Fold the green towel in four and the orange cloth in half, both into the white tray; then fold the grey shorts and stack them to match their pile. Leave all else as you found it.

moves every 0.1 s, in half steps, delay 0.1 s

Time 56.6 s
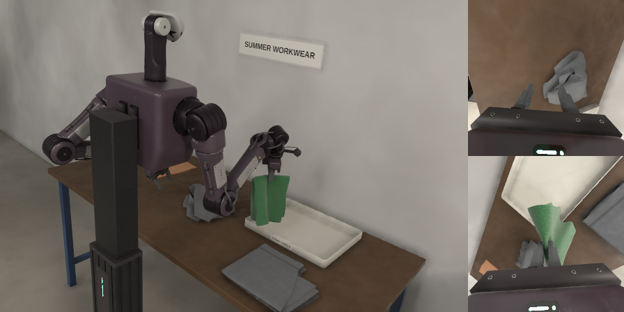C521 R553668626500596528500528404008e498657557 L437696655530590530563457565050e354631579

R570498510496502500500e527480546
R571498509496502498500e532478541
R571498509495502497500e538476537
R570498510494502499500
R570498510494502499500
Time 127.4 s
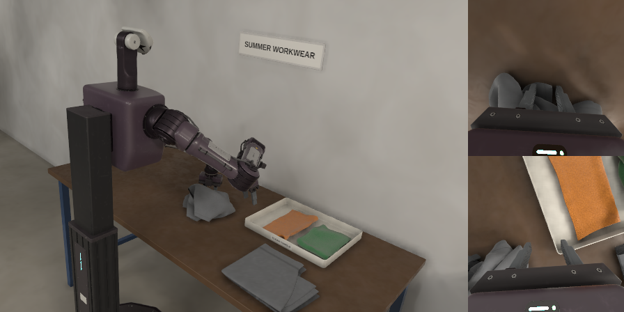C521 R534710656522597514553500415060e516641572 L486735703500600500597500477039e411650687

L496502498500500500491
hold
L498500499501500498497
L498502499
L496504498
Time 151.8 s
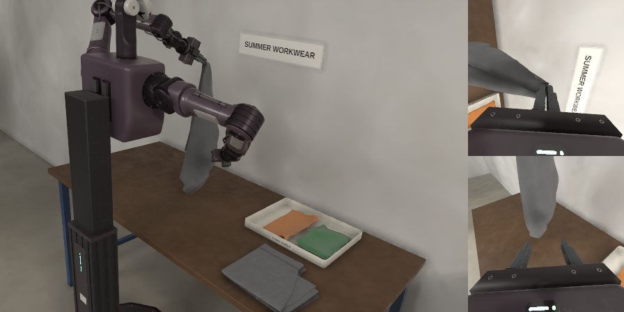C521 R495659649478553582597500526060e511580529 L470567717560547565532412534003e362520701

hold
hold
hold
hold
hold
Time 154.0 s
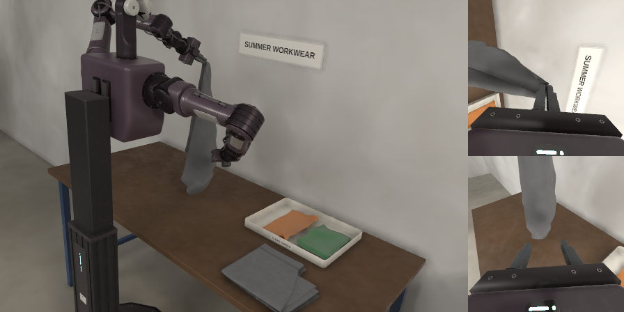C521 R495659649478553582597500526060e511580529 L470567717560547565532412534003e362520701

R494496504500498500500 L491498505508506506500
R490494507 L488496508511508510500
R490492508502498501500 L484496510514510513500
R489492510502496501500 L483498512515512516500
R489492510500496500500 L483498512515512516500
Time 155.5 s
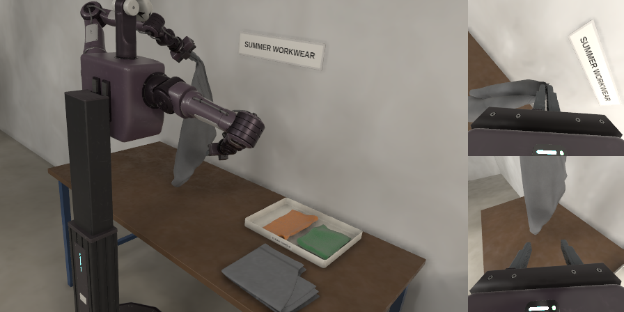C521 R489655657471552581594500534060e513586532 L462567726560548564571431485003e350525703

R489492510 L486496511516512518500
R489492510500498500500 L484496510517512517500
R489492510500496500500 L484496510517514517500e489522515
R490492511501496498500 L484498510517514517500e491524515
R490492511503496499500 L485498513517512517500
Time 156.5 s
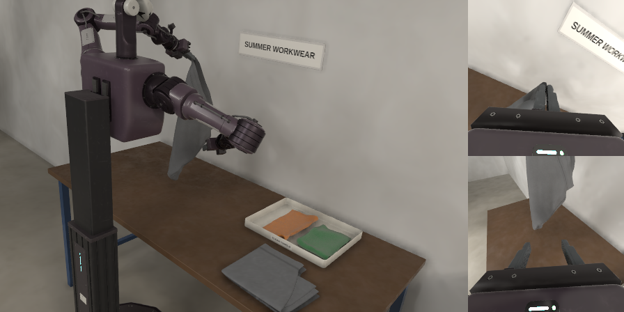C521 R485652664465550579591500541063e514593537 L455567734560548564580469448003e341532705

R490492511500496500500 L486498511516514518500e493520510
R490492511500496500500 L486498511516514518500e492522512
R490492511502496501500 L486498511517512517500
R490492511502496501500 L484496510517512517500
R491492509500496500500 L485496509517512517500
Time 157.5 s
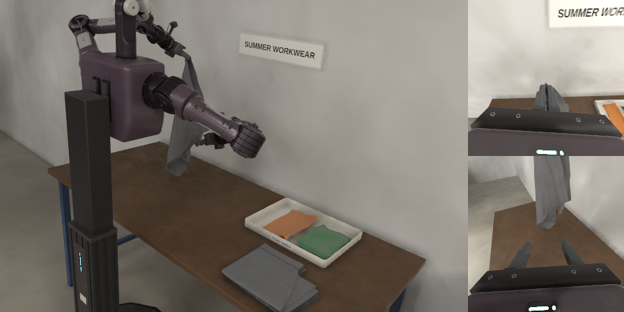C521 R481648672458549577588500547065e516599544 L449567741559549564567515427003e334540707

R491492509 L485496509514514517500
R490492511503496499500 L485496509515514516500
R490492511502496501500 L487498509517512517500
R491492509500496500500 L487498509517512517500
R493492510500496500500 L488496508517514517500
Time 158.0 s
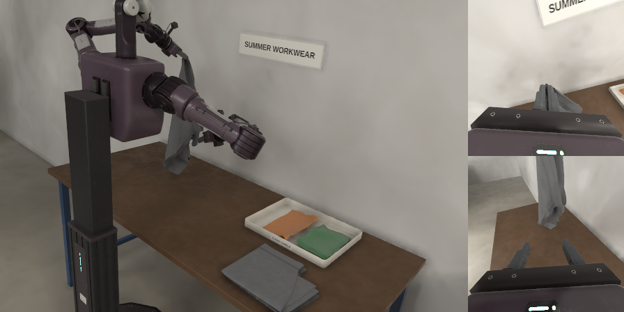C521 R479646675456548576586500551066e516602547 L446567744559550564554534423003e332542707

R493494510 L488496508517514517500e496516505
R491492509502496501500 L487498509517514517500e498522508
R490492508502496501503 L487498509517514517500
R491492509500496500500 L487498509517512517500
R491492509 L487496509517512517500
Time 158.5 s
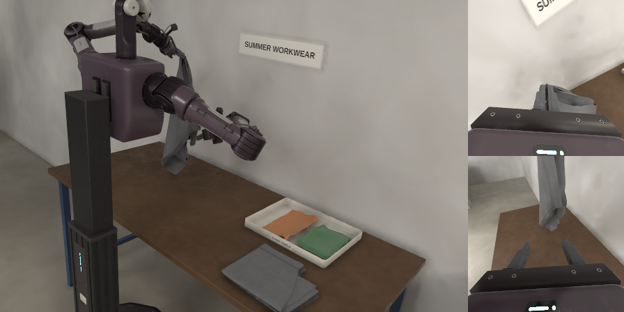C521 R477645678453548574584500554066e517604551 L443567747559550563537553424003e329547708

R491492509500498500500 L487496509517514517500
R491492509502496501500 L488496508517514517500
R492492512 L488498508517512517500
R493494510500496500500 L490498508517512517500
R491494509 L490496508517514517500
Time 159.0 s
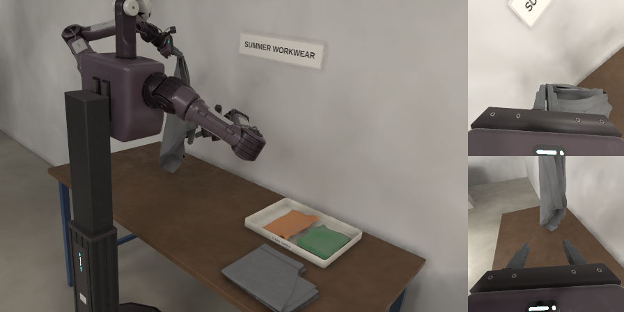C521 R475643682450547573583500556069e517606555 L439567751559549564518569430003e327550707

R491492509501496498500 L490496508516514518500
R491492509 L488496508517514517500
R492492507502496501500 L488496508517512517500
R492492507 L489496506515512516500
R494492508500498500500 L491496505516512514500
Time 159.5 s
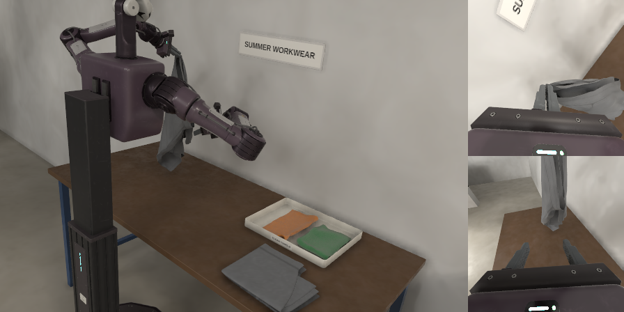C521 R473641685448547571581500559069e518607560 L437567754559550563497580440003e325552707

R495494506500498500500 L494498504512508512500
R497496503 L495498502507506508500
L496498498505504504500
hold
hold
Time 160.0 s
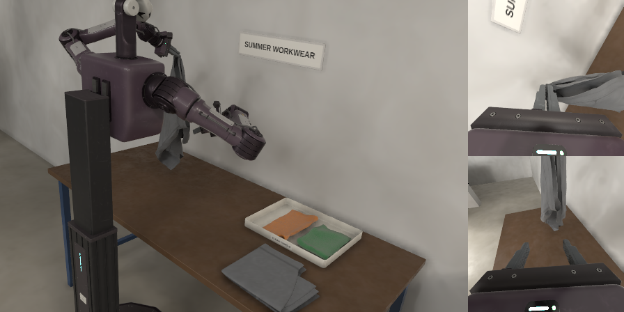C521 R472640687447547571580500560069e518608562 L435567756559550563486584447003e324554707

hold
L500496496
L502496496
R502500496 L503494495
L503494493
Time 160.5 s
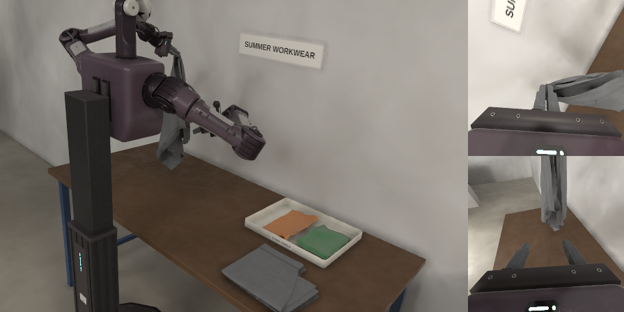C521 R472640687447547571580500560069e518608562 L436567756559550563486584447003e324554707

L501496494
hold
R498498495
hold
hold
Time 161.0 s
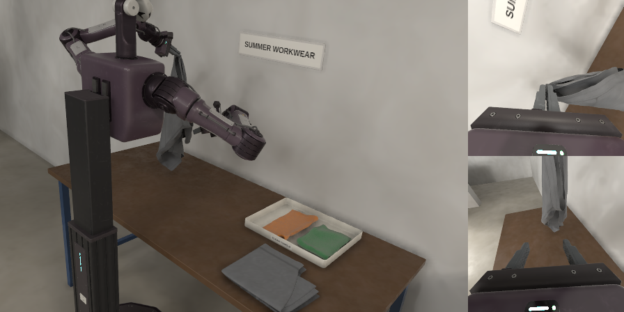C521 R472640686447547571580500560069e518608562 L436567755559550563486584447003e324553707

hold
hold
hold
hold
hold
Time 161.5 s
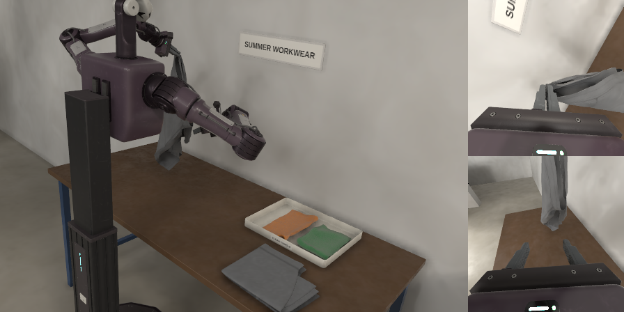C521 R472640686447547571580500560069e518608562 L436567755559550563486584447003e324553707

hold
hold
hold
hold
hold
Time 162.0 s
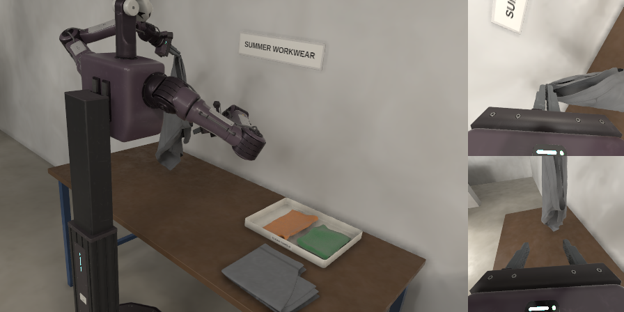C521 R472640686447547571580500560069e518608562 L436567755559550563486584447003e324553707

hold
hold
hold
hold
hold
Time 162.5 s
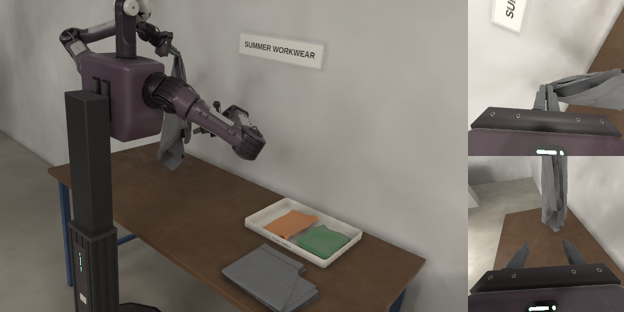C521 R472640686447547571580500560069e518608562 L436567755559550563486584447003e324553707

hold
hold
hold
hold
hold
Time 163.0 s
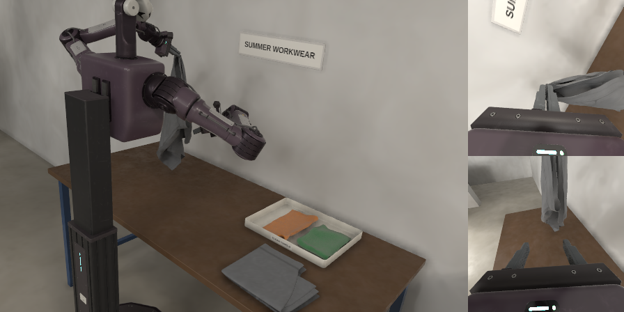C521 R472640686447547571580500560069e518608562 L436567755559550563486584447003e324553707

hold
hold
hold
hold
hold
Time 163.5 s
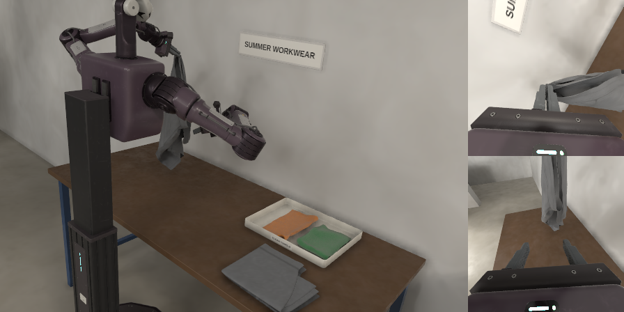C521 R472640686447547571580500560069e518608562 L436567755559550563486584447003e324553707

hold
hold
hold
hold
hold
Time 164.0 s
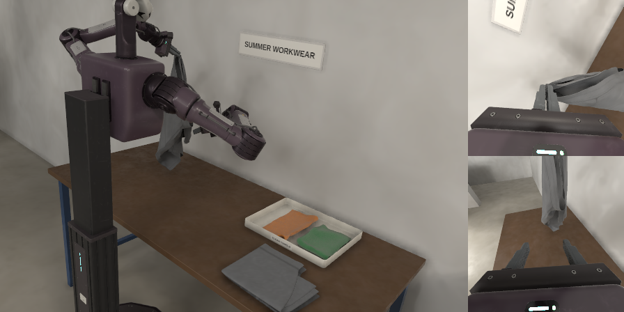C521 R472640686447547571580500560069e518608562 L436567755559550563486584447003e324553707

hold
hold
hold
hold
hold
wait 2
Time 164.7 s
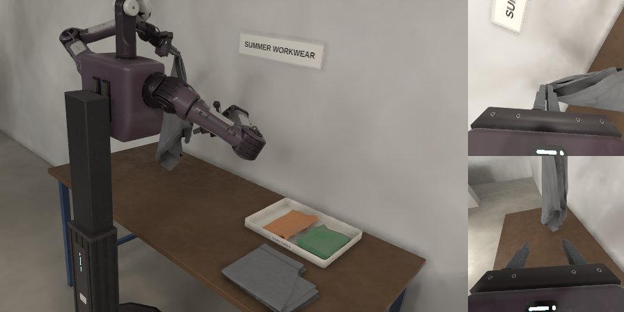C521 R472640686447547571580500560069e518608562 L436567755559550563486584447003e324553707

hold
hold
hold
hold
hold
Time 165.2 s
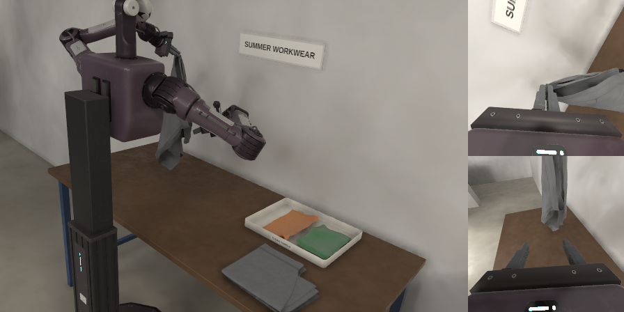C521 R472640686447547571580500560069e518608562 L436567755559550563486584447003e324553707

hold
hold
hold
hold
hold
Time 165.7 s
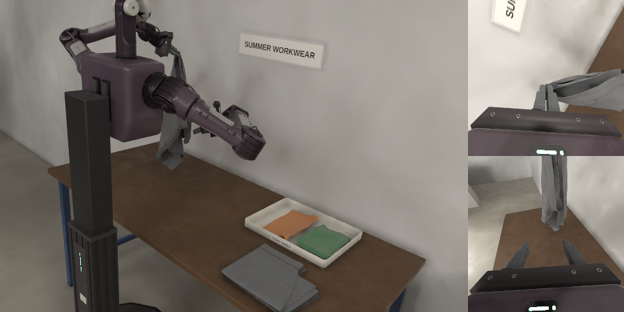C521 R472640686447547571580500560069e518608562 L436567755559550563486584447003e324553707

hold
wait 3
R501498512502496501500
R504498529502492501497
R506498545501488503500e505504562
R504498557503484503500e504502577
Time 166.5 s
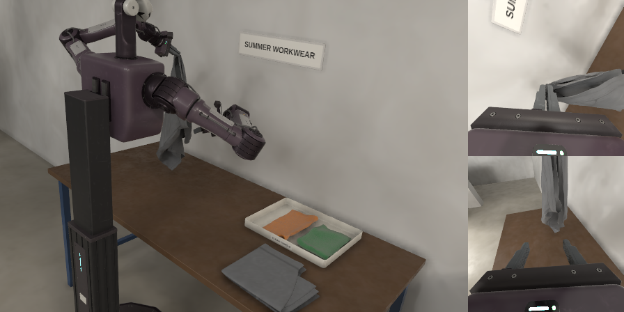C521 R473640690445546569578500562069e518609566 L436567755559550563486584447003e324553707

R500496566505482504497
R495496568505482504494
R488496569504482502500
R480498568504480502500
R474500565505482504500
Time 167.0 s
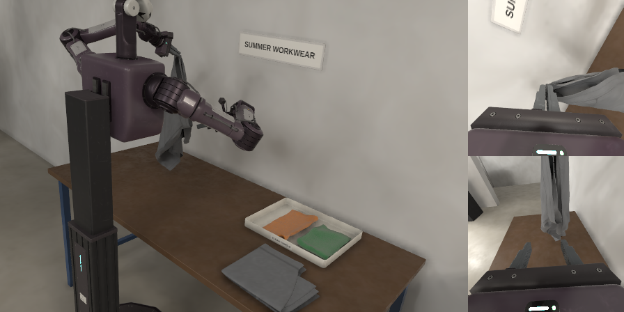C521 R472640711431541559565500576060e516608596 L436567755559550563486584447003e324553707

R471504564503486503497
R469508558501488503500
R468508551502490501500
R472508536502494501500
R478504523502496501500
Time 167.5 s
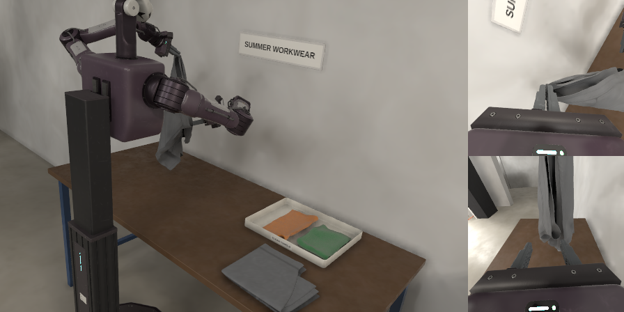C521 R464642727423538550555500584057e509604615 L436567756559550563486584447003e324553707

R490500508502498501500
R498498499
hold
hold
hold
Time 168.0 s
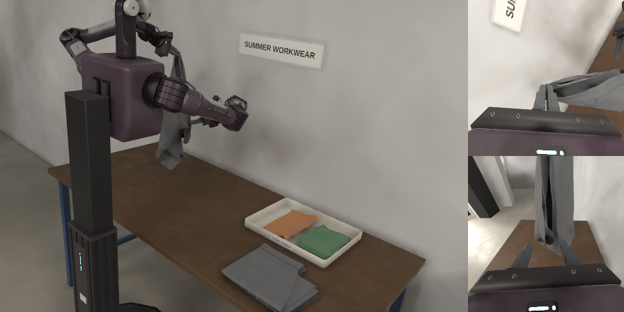C521 R461643730421537549553500585057e506602620 L436567755559550563486584447003e324553707

hold
hold
hold
hold
hold
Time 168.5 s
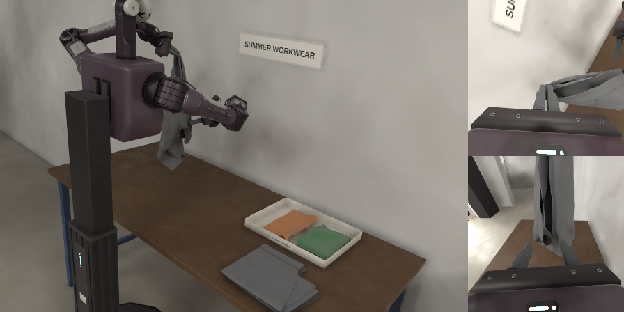C521 R461643731421537549553500585057e506602620 L436567756559550563486584447003e324553707

hold
hold
hold
hold
hold
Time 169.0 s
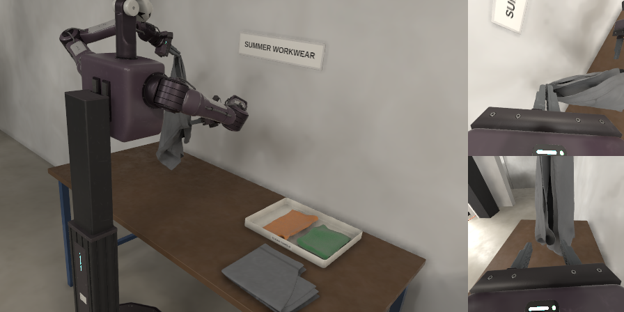C521 R461643730421537549553500585057e506602620 L436567755559550563486584447003e324553707

hold
hold
R488504503500500500497
R475512511500500500495
R466516517
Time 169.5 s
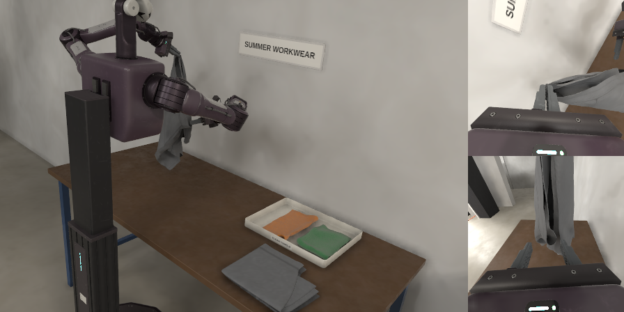C521 R460643731421537549553500585057e505602621 L436567755559550563486584447003e324553707

R460516519
R463516518
R469514514
R477510507
R486506502
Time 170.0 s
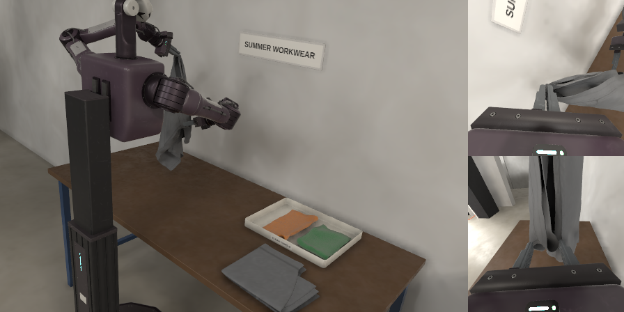C521 R450648738421537549553500585052e497604628 L436567756559550563486584447003e324553707

R494502499
hold
hold
R498496495500500500476
hold
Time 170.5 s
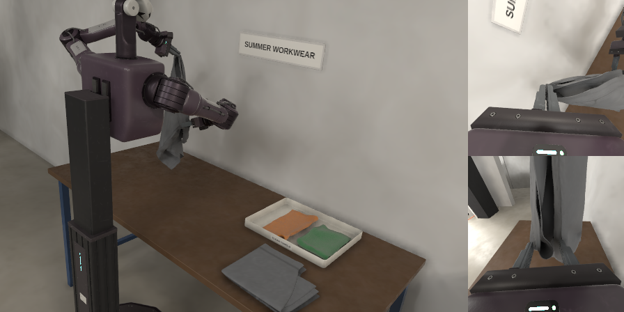C521 R449649738421537549553500585052e496604628 L436567755559550563486584447003e324553707

hold
hold
hold
hold
hold
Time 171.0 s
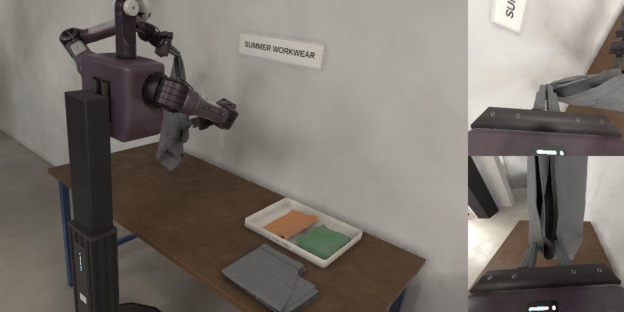C521 R449649738421537549553500585028e496604628 L436567755559550563486584447003e324553707

hold
R500498496500500500490
R500498496500500500490
R498498495500500500491
R499498493500500500491
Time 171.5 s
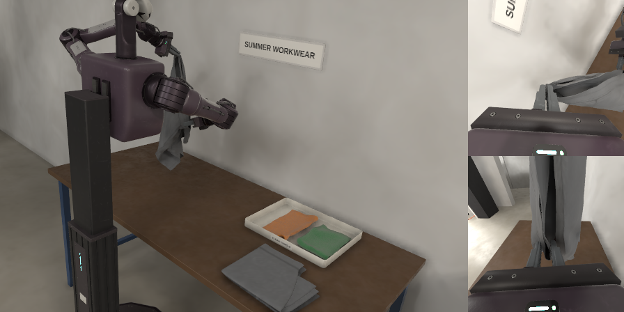C521 R449649738421538549553500585018e496604629 L436567755559550563486584447003e324553707

R501496494502500501495
hold
R498498495500500500500
R498498495
hold
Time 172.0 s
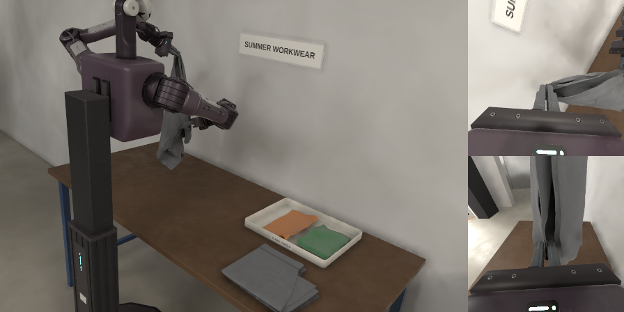C521 R449649738421537549553500585008e496604628 L436567755559550563486584447003e324553707

hold
hold
hold
hold
hold
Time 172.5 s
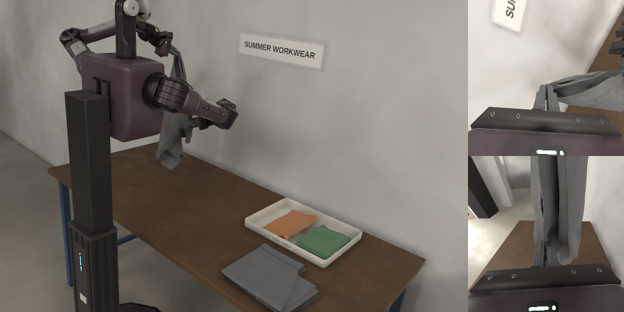C521 R449649738421537549553500585003e496604628 L436567755559550563486584447003e324553707

R499496493
hold
hold
hold
hold
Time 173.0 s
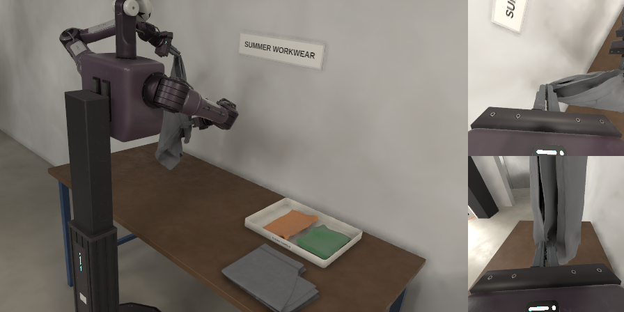C521 R449649738421537549553500585003e496604628 L436567755559550563486584447003e324553707

hold
hold
hold
hold
hold
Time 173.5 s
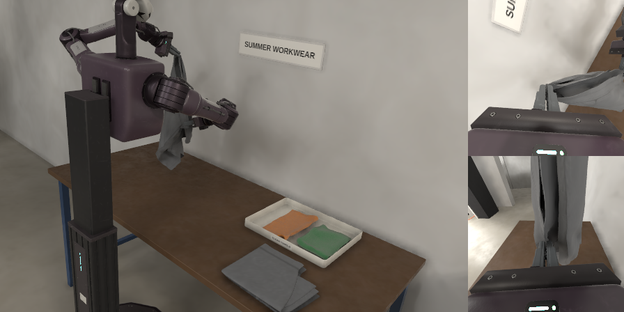C521 R449649738421537549553500585003e496604628 L436567755559550563486584447003e324553707

hold
hold
hold
hold
hold
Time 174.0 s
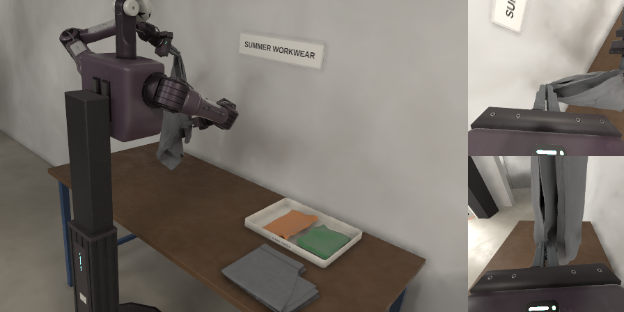C521 R449649738421537549553500585003e496604628 L436567755559550563486584447003e324553707

hold
hold
hold
hold
hold
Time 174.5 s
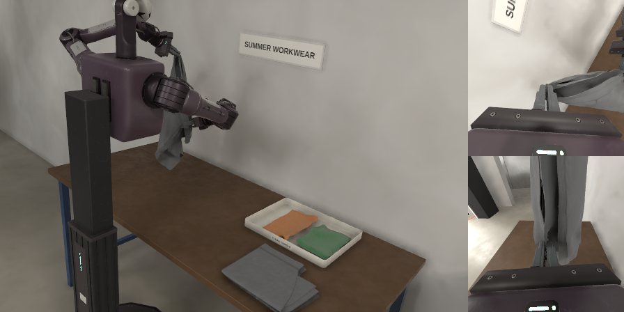C521 R449649738421537549553500585003e496604628 L436567755559550563486584447003e324553707

hold
hold
R506498487499500497500 L502498492497496497500
R513496477499502493500 L501502487492494494500
R521494468500504491500 L503504484488490492500
R525494461498502490500 L504506482485486489500
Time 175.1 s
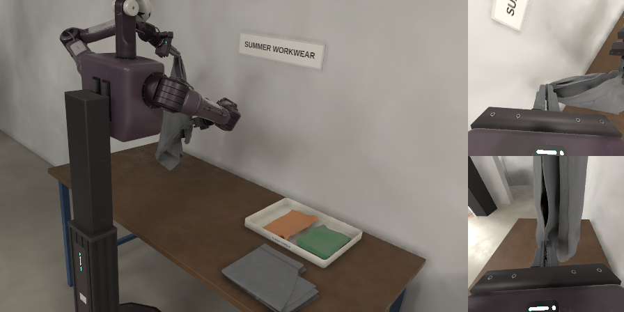C521 R451649736423541550554499584003e499605626 L436568755559551563491581443003e325553707

R528494458496502489500 L505506480482484487500
R529494456497504488500 L503508479478484485500
R529492456498504486500 L502510481478484485500
R530492459498504486500 L502510481480484486500
R530490459497504488500e528484469 L503508479480484486500
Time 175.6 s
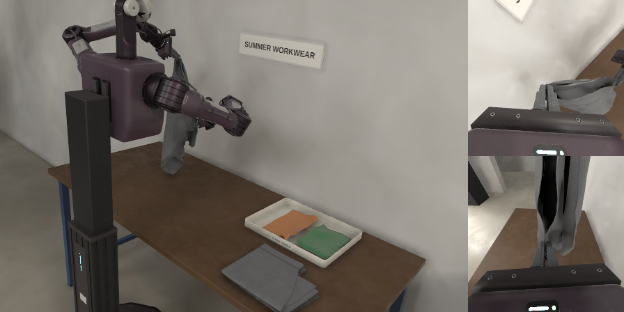C521 R459647725431551551557494582003e508605614 L437571750556556562510569428003e327551708

R530490459497504488500 L503508479478482485500
R530490459498504486500 L506508478478482485500
R528490458498504486500 L506510478480484486500
R530488459497504488500 L503510479481484484500
R529488461495504487500 L503510479481482484500
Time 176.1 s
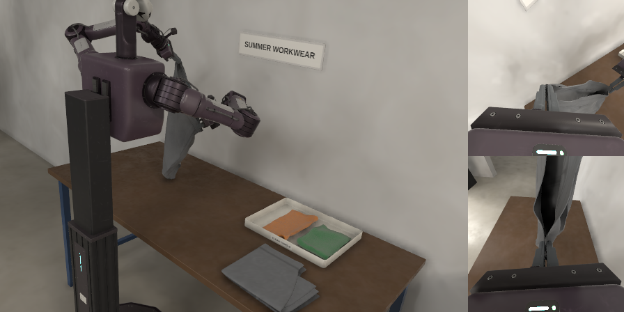C521 R468645713441561552559489580003e517602602 L438574745554561558533548419003e330548709

R527488460495504487500 L502508481480482486500e513484500
R527488460497504488500 L504508482479482488500
R527486460497504488500 L505508480482480487500
R527486460497504488500 L504510478482478487500
R527484460497504488500 L503510479482480487500
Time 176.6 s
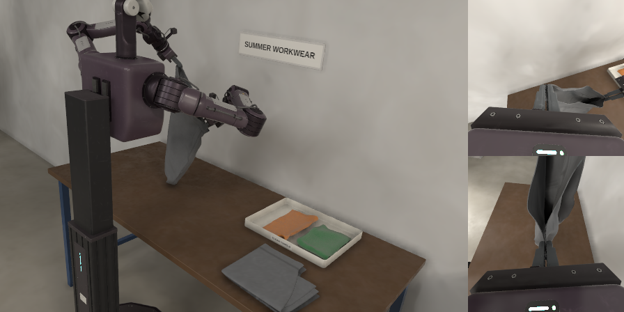C521 R475642704450569552561485578003e521598595 L439577742551565557552529420003e332546709

R527482460497504488500 L503508479482480487500
R526482463497504488500 L503508479481480489500
R526484463495504487500 L503510479481480489500
R526482463495504487500 L504510482480480486500
R526480463497506488500 L504510482480480486500
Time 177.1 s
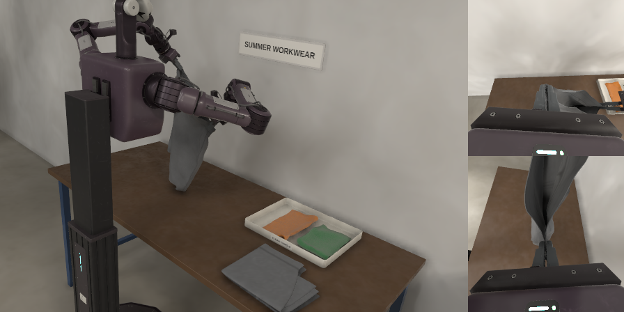C521 R483638694462577551562480576003e524594587 L440581737548569554569508428003e335543709

R523480464497506488500 L502508481482480487500
R520480465497504488500 L503508479482480487500e511484496
R520480465497504488500 L503508479481478489500e510474492
R523480464497504488500 L502508481483478490500e516478494
R522478466497506488500 L502510481483478490500e518486499
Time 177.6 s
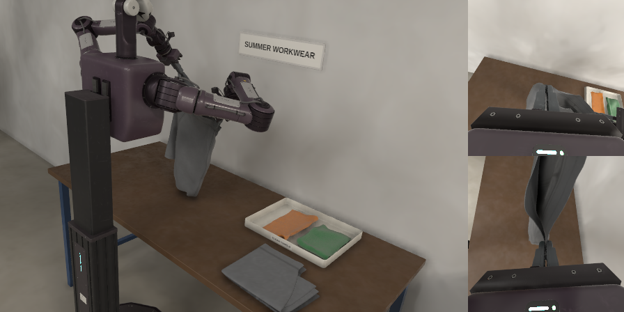C521 R490632684475583550563475574003e526588579 L442584732546574550583485446003e338539709

R521478468495506487500e505472489 L502510481483476490500e517482497
R519476469494504489500e506464487 L502510481483476490500e516478494
R520476467496504489500e505462485 L502510481483478490500e515482496
R520476467497506488500e503462484 L502508481483478490500
R517474468497506488500e502462486 L502508481485476491500
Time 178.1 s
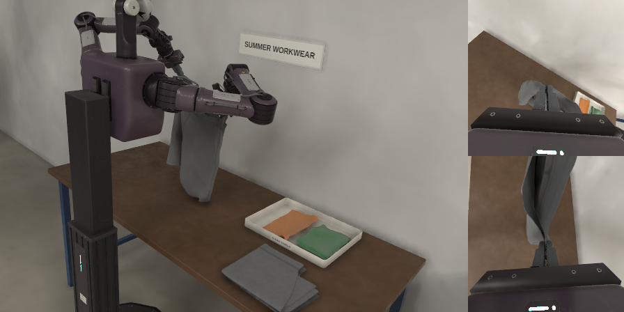C521 R496627677486587548563471572003e527580575 L443587728542577547590471467003e341535707

R516474470497504488500e501460489 L502510481483476490500e514492502
R517474473495504487500e500460491 L502510481483476490500e515496505
R515474472494506489500e497462492 L501510483483478490500e515500505
R514472474496506489500e498462490 L501510483483478490500e514498504
R512472475497506488500e495464491 L502510481485476491500e514488498
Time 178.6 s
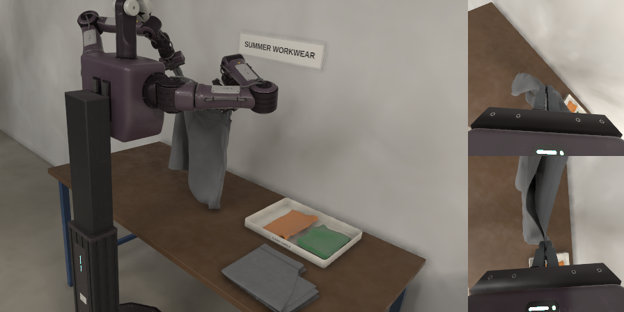C521 R501619669499590544563466570003e527567570 L444591724539581543591458496003e345534708

R512472475497506488500e494464493 L502510481486474491500e517480492
R513472473497504488500e494464495 L500508480486474491500e519484493
R512472475496504489500e494464495 L500508480484474492500e518490499
R511472476496506489500e493464497 L501510483484474492500e521494503
R510470478495506487500e490462498 L501512483486474491500e521496503
